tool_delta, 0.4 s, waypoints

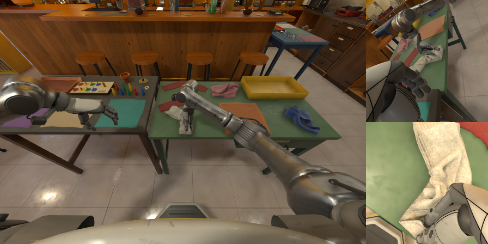R 22 577 436, 1 67 -74, -1 74 67, 0, tips 17 41 136, 27 52 135, 7 53 135, -11 51 132. L -341 415 328, 0 100 0, -87 0 -50, 69, tips 12 -8 134, 25 -94 135, 7 -93 135, -11 -94 131. Base. Head 0 50. Camera 1415, 0 77 64, 100 0 0

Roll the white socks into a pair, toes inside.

R500502499504501501500t503524491i496490496m499493497r500500500 L500500500500500500501t500500500i500500500m500500500r500500500 B500500500
